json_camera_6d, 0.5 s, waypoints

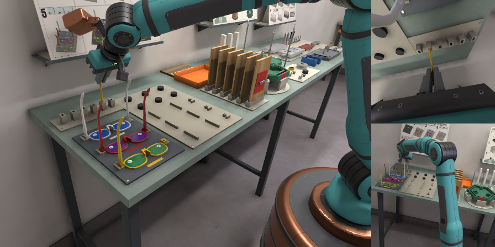R -262 -138 789, -50 45 74, -68 34 -65, 6. Camera 1173, 6 -86 -51
{"arm": {"position": [-0.262, -0.138, 0.789], "rotation": [0.547, 0.827, -0.134, -0.675, 0.341, -0.654], "gripper": 0.006}}

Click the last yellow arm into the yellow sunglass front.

{"arm": {"position": [-0.260, -0.163, 0.775], "rotation": [0.544, 0.829, -0.132, -0.677, 0.340, -0.653], "gripper": 0.000}}
